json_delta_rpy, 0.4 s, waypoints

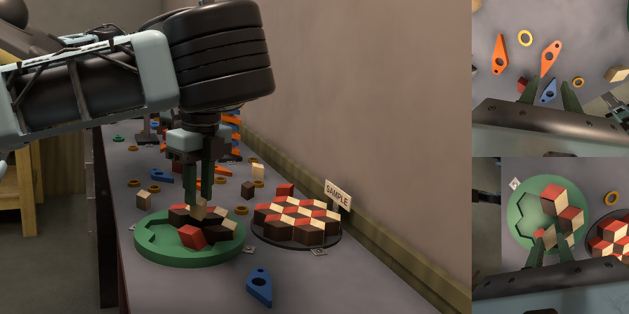R 427 -75 90, 0 -1 -100, 88 47 -1, 26. L 459 222 74, -1 0 -100, -81 -59 0, 43. Base. Camera 245 -817 401, 30 91 -30, 95 -30 5

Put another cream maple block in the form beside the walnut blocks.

{"right": {"position": {"x": 1.4, "y": 7.4, "z": -3.5}, "rotation": {"roll": 0.4, "pitch": -0.5, "yaw": 1.6}, "grip": 0.20}, "left": {"position": {"x": 14.6, "y": 72.3, "z": -9.7}, "rotation": {"roll": 0.3, "pitch": 0.0, "yaw": 2.5}}}
